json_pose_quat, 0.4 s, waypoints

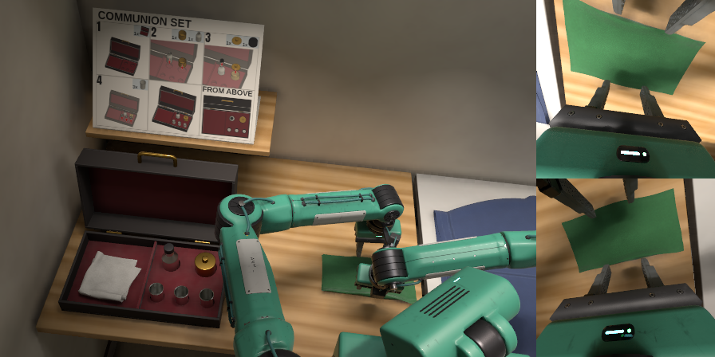R 490 27 64, 32 0 -95, -6 -100 -2, 56. L 600 29 62, 0 -2 -100, -8 100 -2, 56. Base. Camera -328 281 1355, 66 3 -75, 11 -99 6
{"right": {"position": [0.490, 0.027, 0.064], "rotation": [0.004, -0.986, 0.032, -0.163], "gripper": 0.056}, "left": {"position": [0.600, 0.029, 0.062], "rotation": [0.000, -0.038, 0.999, -0.012], "gripper": 0.056}, "base": [0.000, 0.000, 0.000]}

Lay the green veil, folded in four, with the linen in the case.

{"right": {"position": [0.501, 0.031, 0.061], "rotation": [0.003, -0.985, -0.005, -0.173]}, "left": {"position": [0.594, 0.025, 0.059], "rotation": [0.000, -0.006, 1.000, 0.000]}}
